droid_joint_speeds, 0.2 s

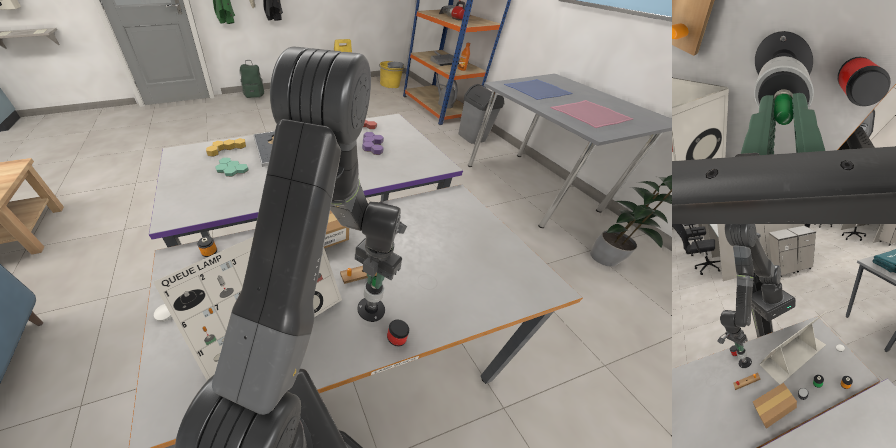R joints 53 48 97 0 34 18, 283 -403 142, 0 -1 -100, -94 -34 0, 14. Torso joints 527. Base. Head -31 43. Camera -98 -46 834, 62 -38 -68, -52 -85 0

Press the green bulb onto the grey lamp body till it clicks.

[0.00, 0.00, 0.00, 0.00, 0.00, 0.00, 0.69, 0.000, 0.000, 0.000, 0.00, 0.00, 0.00]
